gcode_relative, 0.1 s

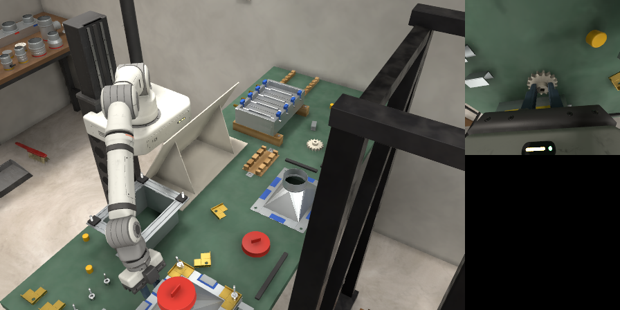R 622 -528 26, 34 -2 -94, 6 100 0, 22. Base. Camera 1162 -929 1051, -44 63 -64, 82 57 -1

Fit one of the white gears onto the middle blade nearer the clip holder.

G91 G1 X-5.1 Y-0.1 Z0.1 A0.0 B0.0 C0.0 S0.0
